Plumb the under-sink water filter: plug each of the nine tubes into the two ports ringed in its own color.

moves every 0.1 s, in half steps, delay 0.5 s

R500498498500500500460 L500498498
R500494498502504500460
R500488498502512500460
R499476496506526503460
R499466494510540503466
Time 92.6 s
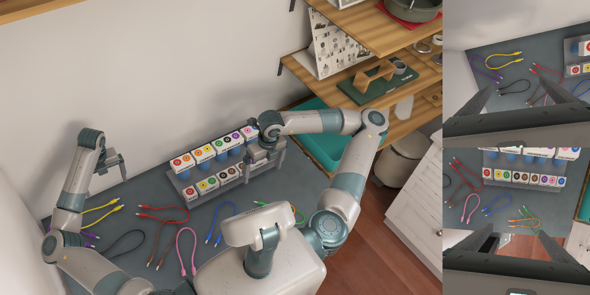C551 R540811472500600500587500549128e623754481 L398829466500600500587500548128e386794388

R501458492512554504500
R501454490514566504500
R502454488516572502500
R502458486516574500500e468458510
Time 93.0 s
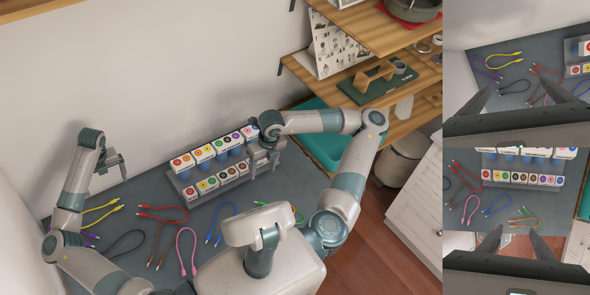C551 R540809472500600501591500542047e623753481 L398829467500600500587500548128e386793389

R503464480516574498500e458454513
R503468478517576496500e452448514
R504472472515576494500e446434511
R506476471515576492500e443418504
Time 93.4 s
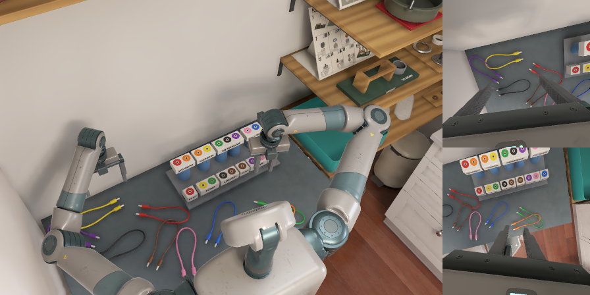C551 R540801471499599510600500505039e622749481 L398829466500600500587500548128e386793389

R506482469513576492500e440414498
R506488467513576490500e437426500
R507492465512576487500e436428497 L501498496
R507496465510574487500e436440495
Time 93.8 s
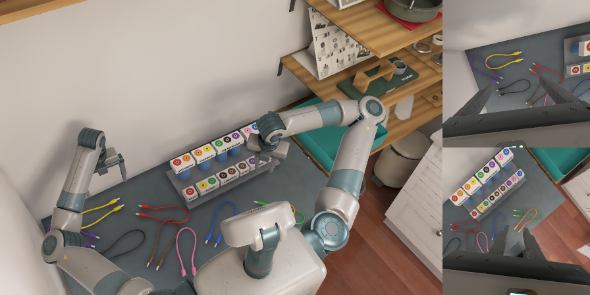C551 R541796468508598519591500459039e614739483 L398829467500600500587500548128e386794389

R503496466508576485500e436456499
R498498467506576485500e439472502
R489498478504576484500e445484505
R481498489502574484500e453492506
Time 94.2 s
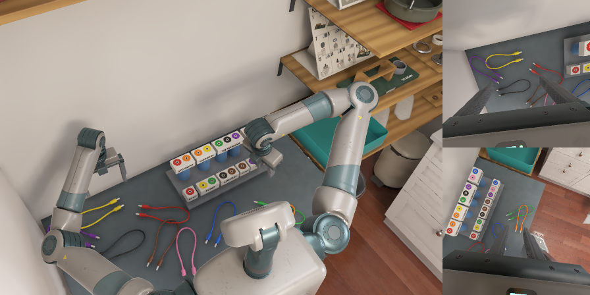C551 R542793462524595519562500422039e603724483 L398829466500600500587500548128e386793389

R478498501500574484500e461500507
R479498509498574484500e471506508
R480498513498574484500e483514510
R480498515496574485500e491516509
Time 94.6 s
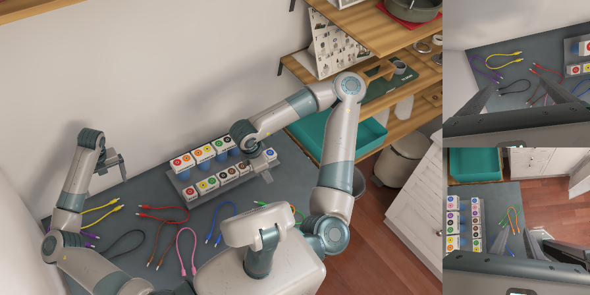C551 R541793457540591508519500402039e592717482 L398829466500600500587500548128e386794389

R480500515494574485500e497516508
R480498517492574487500
R480498517489574488500
R480498517489574488500
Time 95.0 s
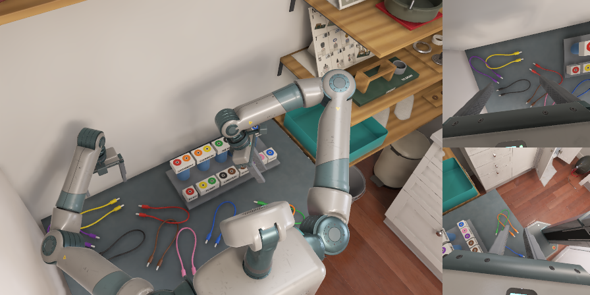C551 R537793458548586485472500404039e587717483 L398829466500600500587500548128e386793389

R480500517487574490500
R480502517487574492500
R480504517487574494500
R477506519484574496500
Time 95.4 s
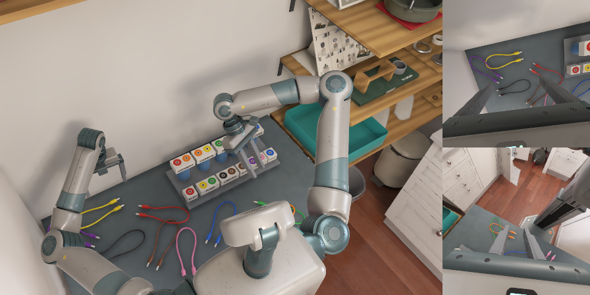C551 R533793462543581459431500428039e588720485 L398829466500600500587500548128e386794388

R477510519484574498500
R477512519484574500500
R478516517484576502500
R478518517483576504500
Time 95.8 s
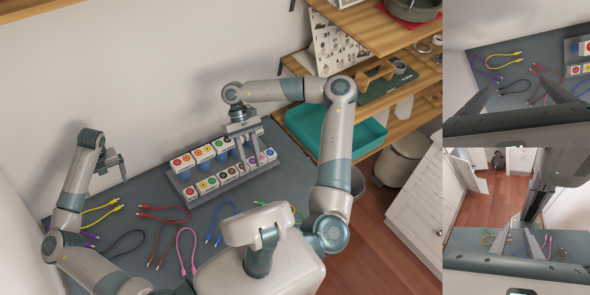C551 R529793465522574437405500467039e595725485 L398829466500600500587500548128e386794388

R480524515483576506500
R482530516485574506500
R484534514487574508500e598564461
R486536512488572511500
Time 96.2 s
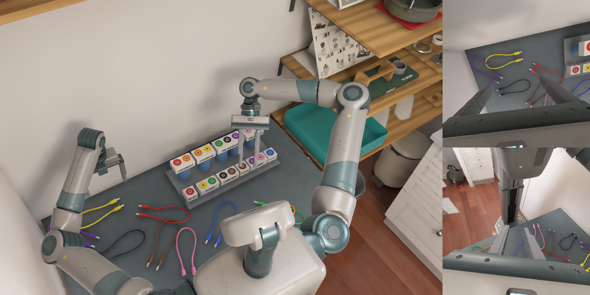C551 R525796469489567426401500514039e608732484 L398829466500600500587500548128e386794388

R489536509490566511500
R493534505492558511500
R496530501495544507500
R496522499497530506500
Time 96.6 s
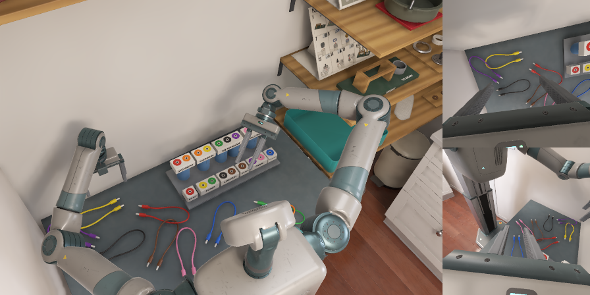C551 R521801473453558434418500558039e626741478 L398829466500600500587500548128e386794388

R496512497497516504500
R498504498
R500500498500502500500
hold
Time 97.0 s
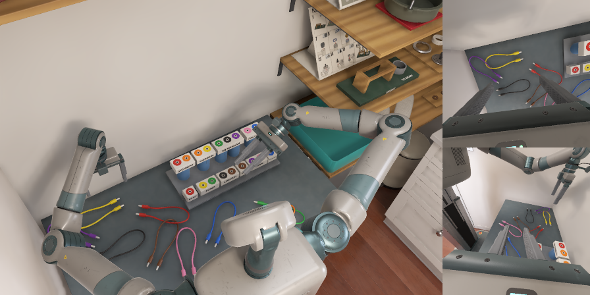C551 R520808474428551453445500584039e642750468 L399829466500600500587500548128e386794389

hold
hold
hold
R499498496
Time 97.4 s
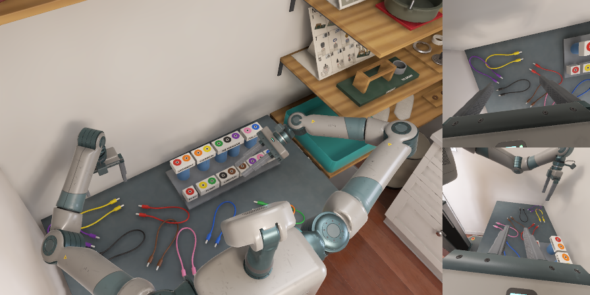C551 R520810475424550458452500588039e644752466 L398829466500600500587500548128e386794389

R497496494
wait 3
B500499499
B503493491
B507482476
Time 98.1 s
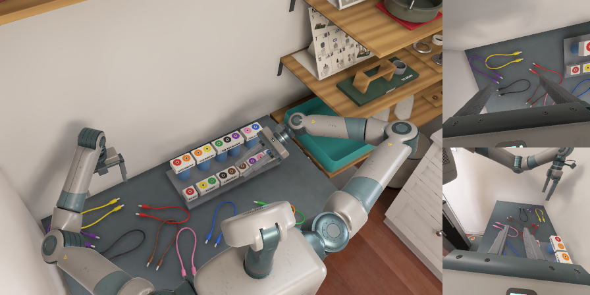C551 R520810474424550458452500588039e644752466 L398829466500600500587500548128e386794389

B511469461
B515458448
B517451439
B518447433
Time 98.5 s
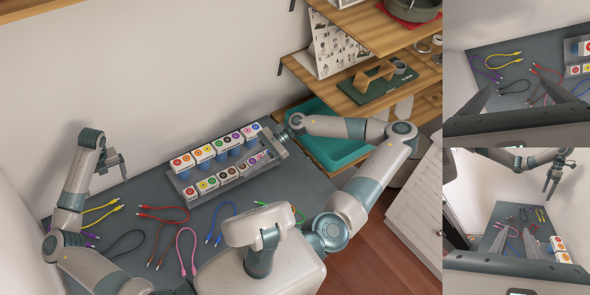C551 R521809474424550459453500588039e646752466 L400829468500600500588500548128e387794391

B518445431
B518447432
B516452438
B513460448
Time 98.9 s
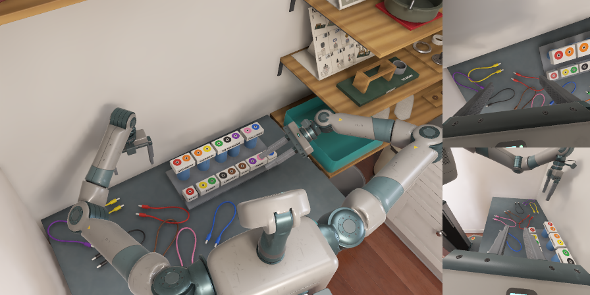C551 R553810488419550471466500594039e676752460 L433829500500600500594500534128e409794425

B510469460
B507481475
B503493490
hold
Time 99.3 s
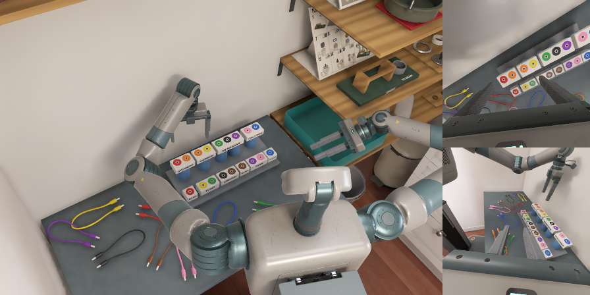C551 R600810497414550488486500599039e714752445 L484829533500600500599500514128e444794464

hold
hold
hold
hold
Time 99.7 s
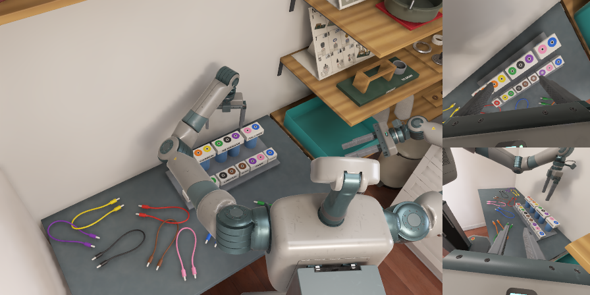C551 R620810498413550495494500600039e728752437 L507828543499600500600501506128e461794478

hold
hold
hold
L502502484500500500460e492496497
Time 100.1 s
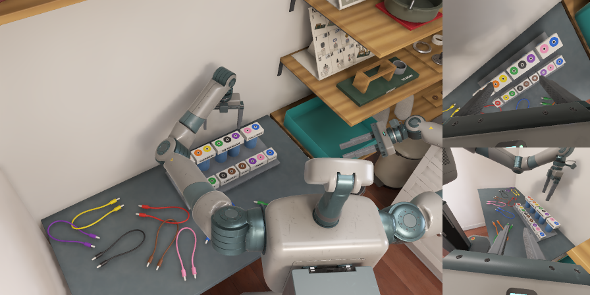C551 R618809498414550495494500600039e728752437 L505829543500600500600500506128e461794478

L512506469500500500460e481490493
L526512441500500500460e464484485
L535516416500502500460e452476480
L549522392494508499460e452464481
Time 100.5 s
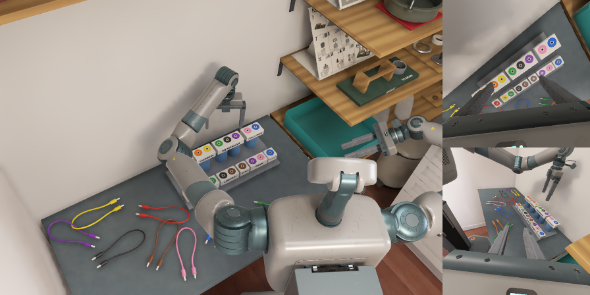C551 R619810498414550495494500600039e728752437 L506829543500600500600500506128e461794478

L561526377488514498482e461448491
L568530372482520498500e481436506
L570530372476526499500e498434516
L565530374472530500500e517464520
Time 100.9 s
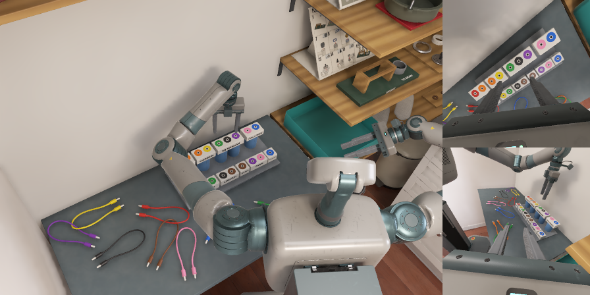C551 R619810498413550495494500600039e728752437 L510831534499600500600501506047e455791475

L563530375469534502500e535492525
L559532375469536504500e548496531
L553534378469538506500e558498534
L544536381469540508500e566490537
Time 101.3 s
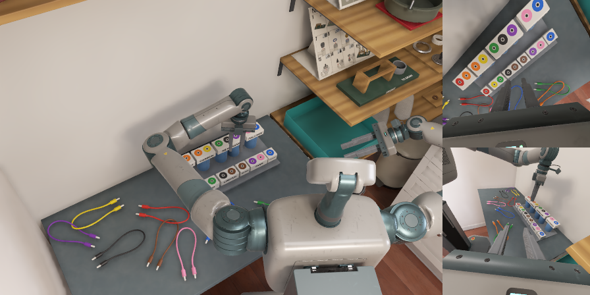C551 R618809498414550495494500600039e728752437 L522836512498600492600501494029e450781475

L538540384466542512500e574508536
L531546389466544514500e586510538
L524554396468544516500e594520535
R498498498 L518566408471542518500e599530529
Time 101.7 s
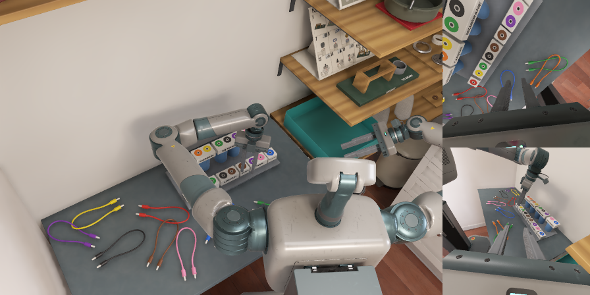C551 R619810498414550495494500600039e728752437 L533843490492596475596501473029e457779480

L515574417474540517500e605528526
L508580437480532515500e593536516
L503574460486524512500e572542506
L499560480491514507500e545542498
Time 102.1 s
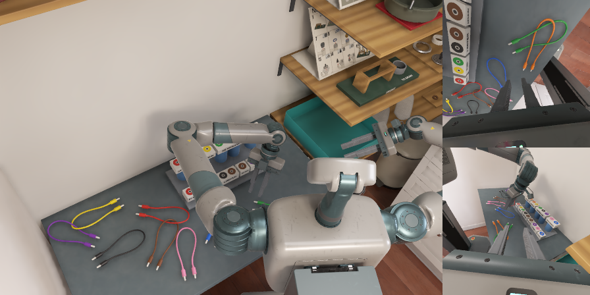C551 R619810498414550495494500600039e728752437 L539851470475588460585501447029e472780487

L497542492496508503500
L496522499
L496508499500502500500
hold
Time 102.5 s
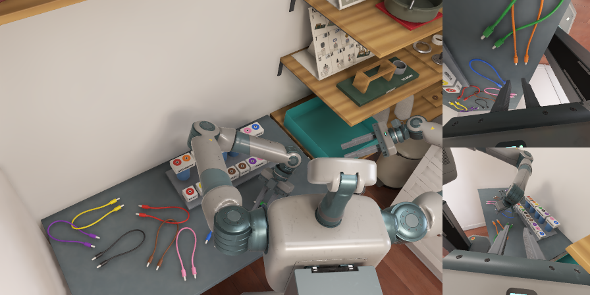C551 R619810498414550495494500600039e728752437 L541865458457579456572500430029e489786490

hold
hold
hold
hold
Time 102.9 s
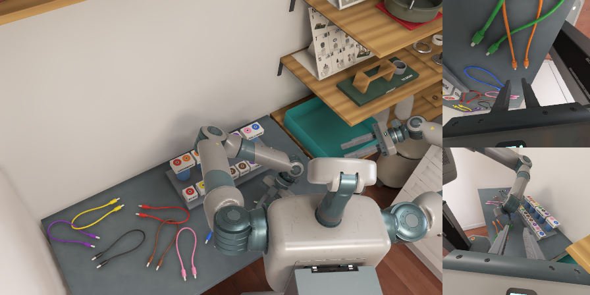C551 R618810498414550495494500600039e728752437 L541871458454577456569500428029e492790490

L498498498
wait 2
L500506498
L500516498
L502532498
L502542500500502500500
L502550500
L502550500
